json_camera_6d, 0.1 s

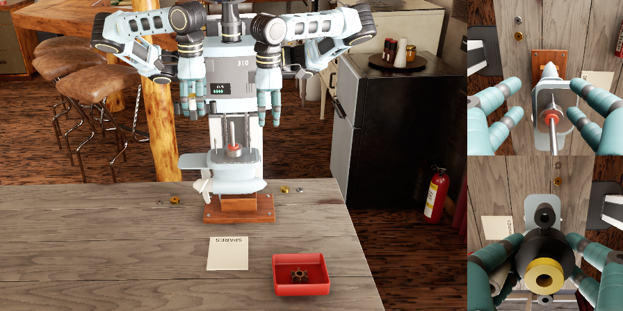R -98 -124 1055, 3 88 48, 2 -48 88, 41, tips 18 -29 131, 19 29 131, -19 28 130, -19 -28 130. L 90 -102 1075, 4 88 47, -1 47 -88, 50, tips 18 33 131, 19 -33 131, -19 -33 131, -19 33 131. Base. Camera 714, -4 -88 -48
{"right": {"position": [-0.098, -0.124, 1.055], "rotation": [-0.999, 0.020, 0.031, 0.017, -0.482, 0.876], "gripper": 0.041, "thumb": [0.018, -0.029, 0.131], "index": [0.019, 0.029, 0.131], "middle": [-0.019, 0.028, 0.130], "ring": [-0.019, -0.028, 0.130]}, "left": {"position": [0.090, -0.102, 1.075], "rotation": [0.999, -0.026, -0.031, -0.015, 0.474, -0.881], "gripper": 0.050, "thumb": [0.018, 0.033, 0.131], "index": [0.019, -0.033, 0.131], "middle": [-0.019, -0.033, 0.131], "ring": [-0.019, 0.033, 0.131]}, "base": [0.000, 0.000, 0.000]}

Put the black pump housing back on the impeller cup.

{"right": {"position": [-0.048, -0.124, 1.052], "rotation": [-0.999, 0.025, 0.034, 0.017, -0.479, 0.878], "gripper": 0.026, "thumb": [0.018, -0.015, 0.128], "index": [0.022, 0.006, 0.124], "middle": [-0.016, 0.005, 0.123], "ring": [-0.016, -0.005, 0.123]}, "left": {"position": [0.152, -0.125, 1.073], "rotation": [0.999, -0.032, -0.034, -0.015, 0.478, -0.878], "gripper": 0.050, "thumb": [0.018, 0.034, 0.131], "index": [0.019, -0.033, 0.131], "middle": [-0.019, -0.033, 0.131], "ring": [-0.019, 0.033, 0.131]}, "base": [0.000, 0.000, 0.000]}
